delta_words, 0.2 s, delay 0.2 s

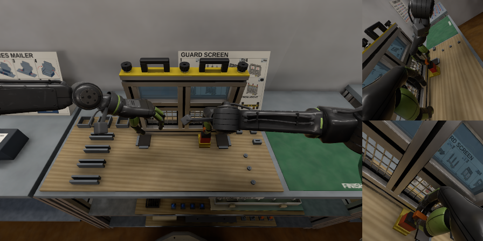R 101 507 402, 0 100 7, -1 -7 100, 9, tips 16 35 124, 24 59 125, 7 59 125, -10 43 56, -22 42 51. L -102 444 352, 17 98 6, -93 18 -33, 45, tips 15 -17 125, 24 -77 125, 6 -77 125, -10 -41 66, -22 -39 60. Base. Head 0 49. Camera 626, 0 75 66, 100 0 0

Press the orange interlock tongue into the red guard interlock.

R right 1 down 7 ccw 1 tipright 1 close 9t503524490i498488495m499489495r500499500l501499501 L right 0 close 1t500500500r500500499l500500500 B500500500
